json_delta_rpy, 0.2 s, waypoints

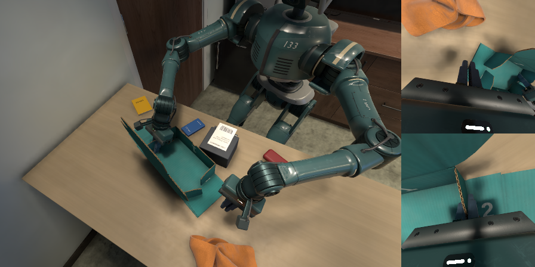R 642 -86 18, 40 4 -92, 6 -100 -2, 3. L 604 276 100, 27 -22 -94, 25 -92 29, 5. Base. Camera 780 377 734, -37 -46 -81, -77 64 -1

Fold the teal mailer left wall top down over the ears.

{"right": {"position": {"x": -1.6, "y": -3.7, "z": -25.7}, "rotation": {"roll": -0.4, "pitch": -0.4, "yaw": -0.8}, "grip": 0.00}, "left": {"position": {"x": 1.7, "y": -15.1, "z": -6.0}, "rotation": {"roll": 0.2, "pitch": 5.5, "yaw": 24.6}, "grip": 0.36}}
